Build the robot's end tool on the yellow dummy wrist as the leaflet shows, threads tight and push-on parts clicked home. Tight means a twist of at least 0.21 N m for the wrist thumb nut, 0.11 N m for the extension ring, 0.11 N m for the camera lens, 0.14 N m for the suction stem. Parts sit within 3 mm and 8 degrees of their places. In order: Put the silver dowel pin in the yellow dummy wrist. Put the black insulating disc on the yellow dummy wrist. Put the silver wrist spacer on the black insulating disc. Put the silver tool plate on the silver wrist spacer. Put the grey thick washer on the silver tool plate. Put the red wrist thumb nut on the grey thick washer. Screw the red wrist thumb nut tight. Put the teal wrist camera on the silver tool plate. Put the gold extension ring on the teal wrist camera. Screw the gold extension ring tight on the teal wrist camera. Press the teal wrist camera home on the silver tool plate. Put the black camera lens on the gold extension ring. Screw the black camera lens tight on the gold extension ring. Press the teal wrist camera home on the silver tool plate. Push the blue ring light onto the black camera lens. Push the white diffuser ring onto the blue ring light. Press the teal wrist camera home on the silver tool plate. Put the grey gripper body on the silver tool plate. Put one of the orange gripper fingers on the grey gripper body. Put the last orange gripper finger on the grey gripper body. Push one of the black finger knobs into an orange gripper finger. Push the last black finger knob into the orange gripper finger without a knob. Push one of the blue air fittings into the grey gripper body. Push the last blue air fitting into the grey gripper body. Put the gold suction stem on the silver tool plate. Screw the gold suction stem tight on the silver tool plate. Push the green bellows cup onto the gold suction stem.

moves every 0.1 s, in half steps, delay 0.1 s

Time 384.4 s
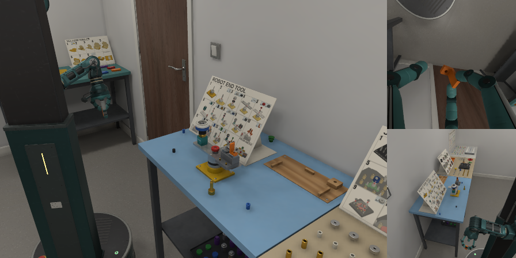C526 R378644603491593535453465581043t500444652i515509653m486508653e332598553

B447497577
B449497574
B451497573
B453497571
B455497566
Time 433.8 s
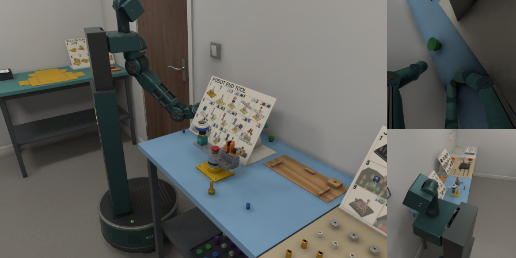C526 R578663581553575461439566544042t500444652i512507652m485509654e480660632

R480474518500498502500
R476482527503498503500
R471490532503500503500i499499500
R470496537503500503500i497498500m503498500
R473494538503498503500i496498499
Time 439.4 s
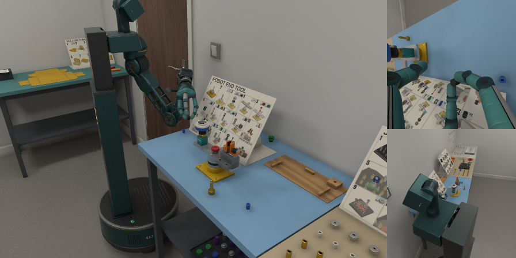C526 R495641562511577437499563578042t500444652i512507653m485509655e466668626

R517556413490470511500
R512572441492480508500
R509580469495488503500
R505570488
R501554498
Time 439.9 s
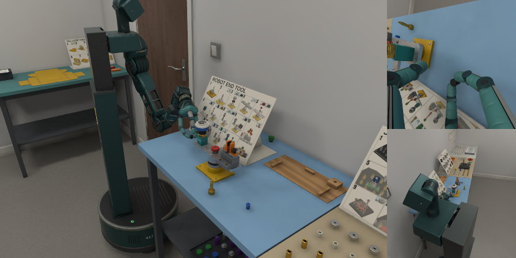C526 R498657548515575436483566573042t500444652i512507653m485509655e452675627

R502530501
hold
hold
R500500500
hold
R500504498504500499500
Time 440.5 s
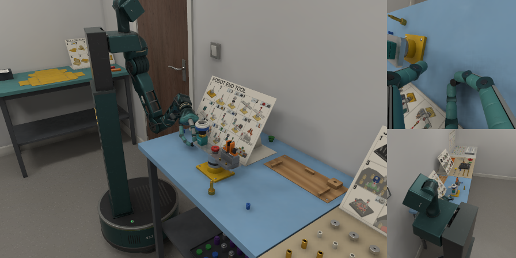C526 R498662548516575436483566573042t500444652i512507653m485509655e450677629

R500508498508500500500
R500510498
R500510500502500500500
R500510500
R500508500
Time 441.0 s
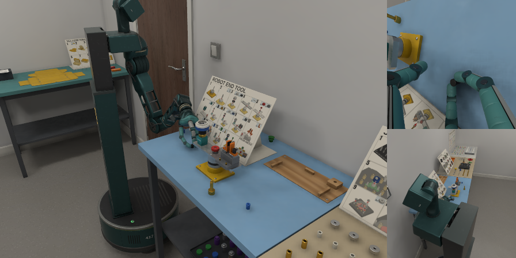C526 R498665548516577439483563575042t500444652i512507653m485509655e450677629

hold
Ri500500499
Ri499500498
R500500500500500500500
Ri498499498
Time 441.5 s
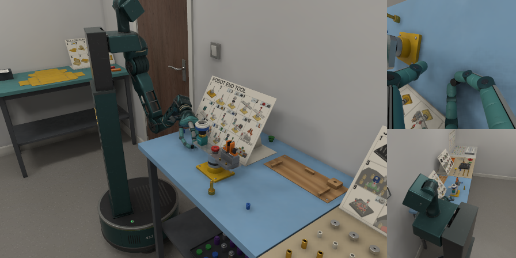C526 R498665548516577438483564575042t500444652i514508652m486508655e450677629

Ri496498498
Ri495497499
hold
Ri504503499m495503500
Ri504503500
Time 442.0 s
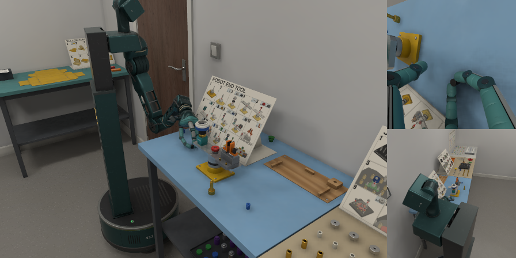C526 R498665548516577438483564575042t500444652i513507652m485509655e450677629

Ri504503499
Ri505503499m494503500
Ri504502500m494503501
Rm495503502
Rm499500502
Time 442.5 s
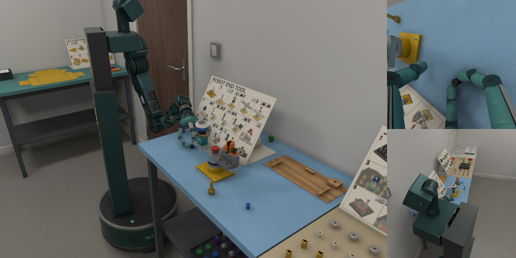C526 R498665548516577438483564575050t500444652i520511652m481511654e450677629

Rm503498501
Rm504497500
Rm504497500
hold
Rm500500501
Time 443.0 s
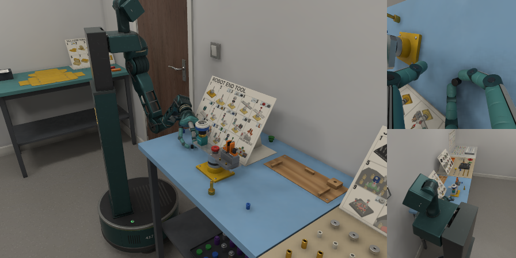C526 R498665548516577438483564575047t500444652i520511652m486508655e450677629

Rm496502501
R498494500m493504501
R495472505m494503500
R487450514m495503500
R471444532m498501499
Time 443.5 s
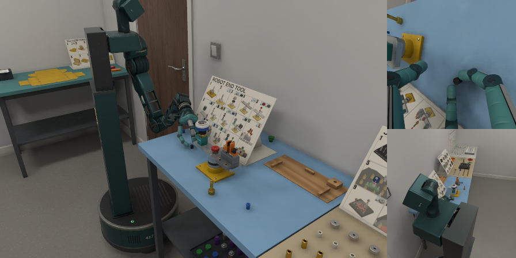C526 R497660549516577438483564575051t500444652i520511652m480511655e451676628

R458448546m499501499
R457460544
R467474533i501500501m500500498
R482488519
hold
